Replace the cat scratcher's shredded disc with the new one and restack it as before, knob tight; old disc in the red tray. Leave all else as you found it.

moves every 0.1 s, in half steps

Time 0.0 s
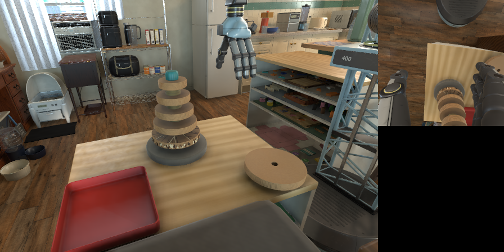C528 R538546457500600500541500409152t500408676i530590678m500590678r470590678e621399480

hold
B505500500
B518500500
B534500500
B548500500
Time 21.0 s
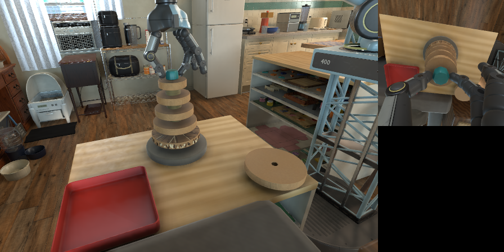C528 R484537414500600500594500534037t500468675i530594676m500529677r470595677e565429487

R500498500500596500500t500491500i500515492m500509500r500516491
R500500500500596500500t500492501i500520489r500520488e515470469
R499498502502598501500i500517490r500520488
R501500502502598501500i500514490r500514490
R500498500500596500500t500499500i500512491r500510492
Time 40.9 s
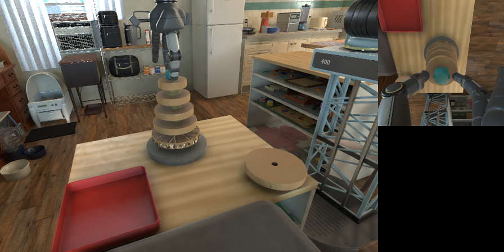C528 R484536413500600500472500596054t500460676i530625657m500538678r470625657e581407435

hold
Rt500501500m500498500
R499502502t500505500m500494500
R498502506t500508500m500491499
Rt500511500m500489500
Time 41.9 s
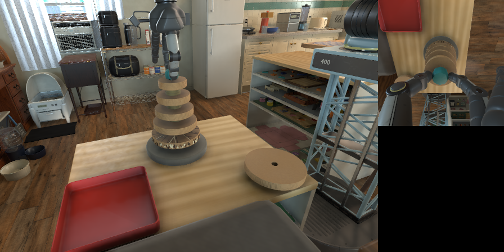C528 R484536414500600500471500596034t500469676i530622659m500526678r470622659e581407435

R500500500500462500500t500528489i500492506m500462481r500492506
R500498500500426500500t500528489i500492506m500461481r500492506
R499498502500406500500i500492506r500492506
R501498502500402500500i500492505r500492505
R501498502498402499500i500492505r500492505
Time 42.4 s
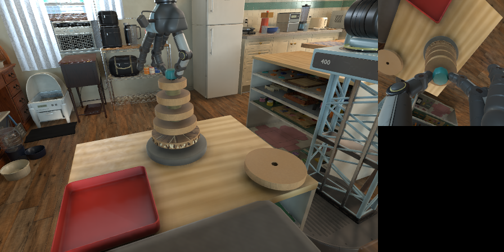C528 R484536413500600500418500557032t500470675i530609668m500526677r470610668e580408440

R501498502498402499500i500492505r500492505e492502543
R499498504500402500500i500492505r500492505
R499498504500402500500i500492505r500492505
R499496504500402500500i500492504r500491504
R499498504498402499500
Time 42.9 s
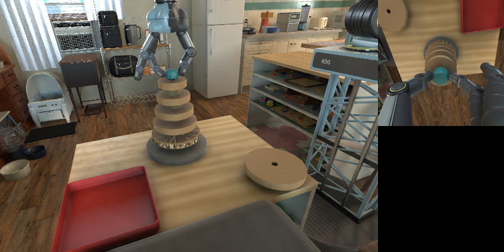C528 R484536413500600500403500475032t500470675i530598675m500526677r470597675e577409449

R498498506498402499500
R498498506500402500500i500497501r500498501e489510545
R498498506500402500500
R496496505500402500500
R496498505500402500500
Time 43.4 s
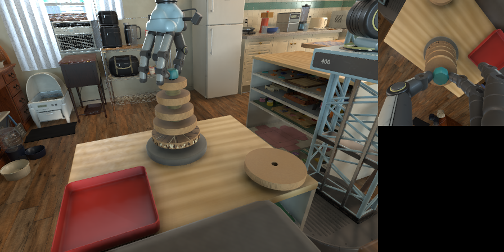C528 R484536413500600500456500410032t500470675i530594676m500526677r470594676e575411459

R496498505500402500500
R496496505500402500500
R494496505500402500500e487520544
R494498505500402500500
R494498505498402499500
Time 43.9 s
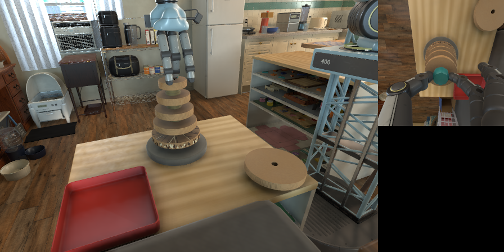C528 R484536413501600500539500408032t500471675i530594676m500526677r470594676e572416469

R495498503499402502500
R495496503499402502500
R496498501500400500500
R496500501500402500500e483532543
R498500501500402500500
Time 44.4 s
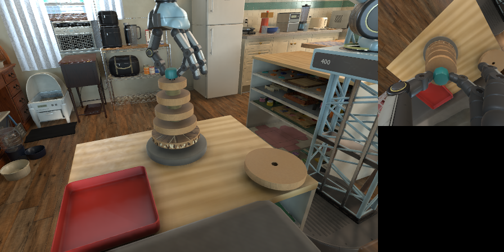C528 R484536414500600500595500469032t500471675i530594676m500527677r470594676e569422479

R498500501499402502500
R498500499500402500500
R498500499500408500500
R498500499500440500500
hold
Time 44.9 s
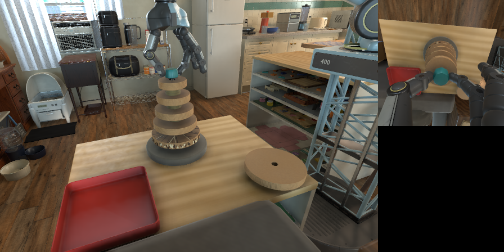C528 R484536414500600500593500538032t500471675i530594676m500527677r470594676e565428487

hold
hold
hold
R500496500
R500492500
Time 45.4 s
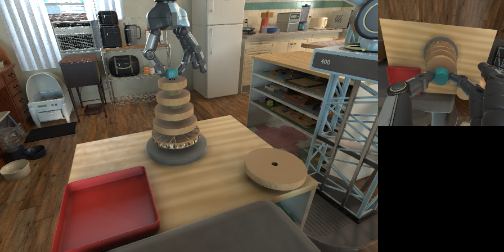C528 R484535414500600500593500537032t500471675i530594676m500527677r470594676e565428487

R500488500
R500488500
R500490500
hold
hold
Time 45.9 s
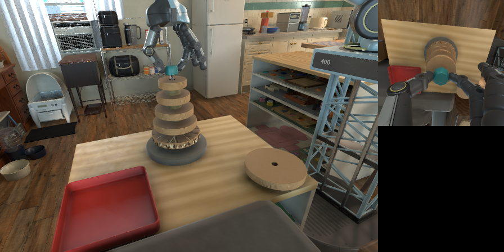C528 R484533414500600500593500537032t500471675i530594676m500527677r470594676e566427487

hold
R503484503500506500500e507496506
R510472509500514500500
R526476524500524500500
R544494542500528500500
R563520562500530500500
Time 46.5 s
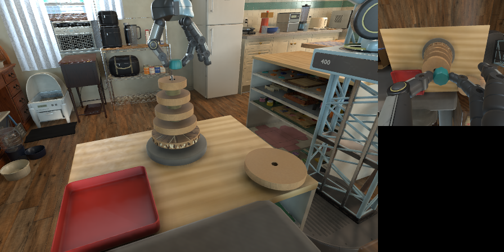C528 R488530418500600500597500524032t500471675i530594676m500527677r470594676e572422489

R576540576500530500500
R583560580498532499500
R580572577499534498500
R570588568501538498500e528490527
R559602557501540498500
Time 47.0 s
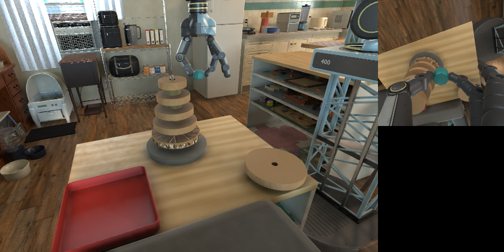C528 R507545437500600500600500495032t500471675i530594676m500527677r470594676e585414497

R541618539500540500500
R524626524500538500500
R512632510500536500500
R504632501500534500500
R502626501500532500500e427560472
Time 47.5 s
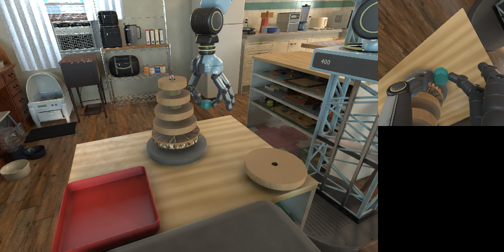C528 R513577443500600499593500462032t500471675i530594676m500527677r470594676e574423495

R501614498502530501500e434558470
R500590500502524501500e448548472
R500564500502516501500e464534475
R500532500500508500500e481516486
Re493504494
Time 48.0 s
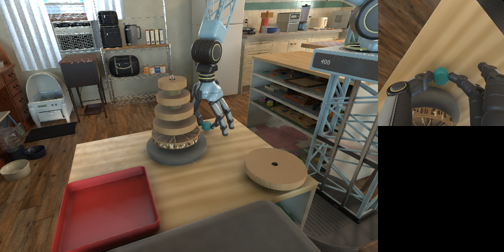C528 R514598442501600500584499446032t500471675i530594676m500527677r470594676e562434489

hold
hold
R498500499
R498502499
R500506500
